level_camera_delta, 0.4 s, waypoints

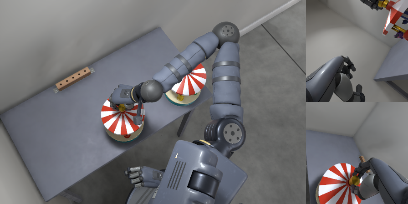R -68 1190 423, 0 100 0, -97 0 26, 21, tips 15 28 124, 24 64 125, 6 63 125, -10 42 56, -22 42 51. L -35 1286 171, -79 60 -15, 62 75 -24, 25, tips 16 -19 107, 17 -75 107, 6 -43 74, -10 -40 66, -21 -39 59. Base. Camera 2216, 4 94 35, 100 -4 0

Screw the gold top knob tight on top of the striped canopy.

R498503499500592500485t502520494i498490497m500491496r500500500l501500500 L499500500500500500499t500499500i500500500m500500499r500500500l500500500 B500500500
